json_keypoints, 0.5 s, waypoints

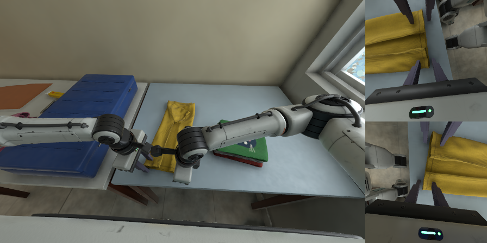R 308 23 816, 8 13 -99, 99 -12 6, 38. L 329 159 815, 4 -14 -99, -99 13 -6, 38. Base. Head 3 50. Camera 146 4 1316, 64 3 -76, 5 -100 0
{"right": {"points": [299.1, 8.0, 934.6, 279.6, 26.7, 814.1, 336.8, 19.7, 817.6]}, "left": {"points": [323.8, 176.0, 933.8, 300.0, 162.7, 813.4, 357.2, 154.9, 816.9]}, "base": [0.0, 0.0, 0.000], "head": [0.053, 0.871]}

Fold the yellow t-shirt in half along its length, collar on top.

{"right": {"points": [307.2, 6.8, 932.9, 298.4, 24.2, 813.2, 333.5, 19.7, 815.2]}, "left": {"points": [333.2, 174.9, 932.3, 319.4, 160.1, 812.7, 354.6, 155.3, 814.5]}, "head": [0.053, 0.869]}
